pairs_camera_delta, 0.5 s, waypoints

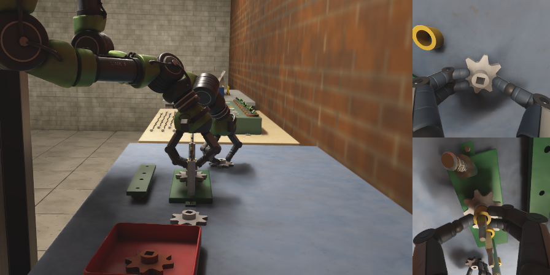R -34 72 1018, -2 98 19, -99 -5 12, 18, tips 0 -18 129, 12 17 130, -12 18 131. L 48 77 1278, -2 98 18, 79 -9 61, 35, tips 0 26 129, 12 -26 130, -12 -26 130. Base. Camera 320, 2 -98 -18

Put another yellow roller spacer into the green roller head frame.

R: position x=+0 y=+0 z=+0 grip=+4 thumb thumb_x=+0 thumb_y=-3 thumb_z=+0 index index_x=+0 index_y=+3 index_z=+0 middle middle_x=+0 middle_y=+2 middle_z=+0 | L: position x=+0 y=+0 z=+0 grip=-11 thumb thumb_x=+0 thumb_y=-7 thumb_z=-1 index index_x=+0 index_y=+7 index_z=+0 middle middle_x=+0 middle_y=+7 middle_z=+0 | base forward=+0 left=+0 turn_left=+0.0
